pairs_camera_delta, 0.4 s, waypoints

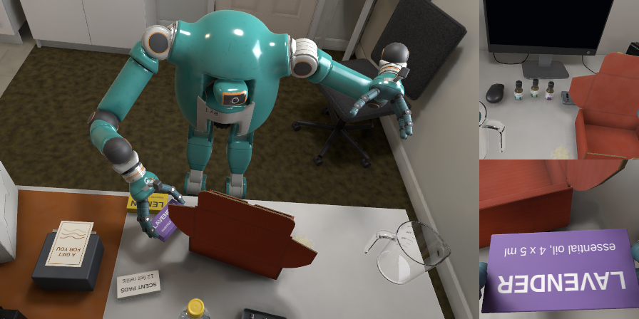R -209 162 1019, 47 79 40, -50 61 -62, 115, tips 0 -65 146, 12 66 147, -12 66 147. L 367 -99 929, -33 86 -40, -93 -36 0, 126, tips 0 75 145, 12 -74 147, -12 -74 147. Base. Camera 991, 12 -64 -76

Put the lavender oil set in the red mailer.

R: position x=+52 y=-40 z=-1 rotation rx=-5.7 ry=+16.1 rz=+12.6 grip=-15 thumb thumb_x=+0 thumb_y=+8 thumb_z=+1 index index_x=+0 index_y=-6 index_z=+1 middle middle_x=+0 middle_y=-5 middle_z=+1 | L: position x=+0 y=+0 z=+0 | base forward=+0 left=+0 turn_left=+0.0
